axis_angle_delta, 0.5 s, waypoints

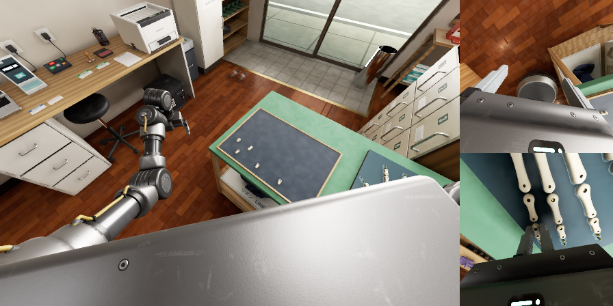R 84 -825 39, 0 0 -100, 96 30 0, 15. L 614 154 70, 0 0 -100, 0 -100 0, 110. Base. Camera 116 -14 661, 50 -10 -86, -20 -98 0

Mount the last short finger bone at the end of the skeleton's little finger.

right position: 0.1 0.0 -1.0; gripper: 0.0
left position: 0.0 0.0 0.0
base: 0.0 0.0 0.0
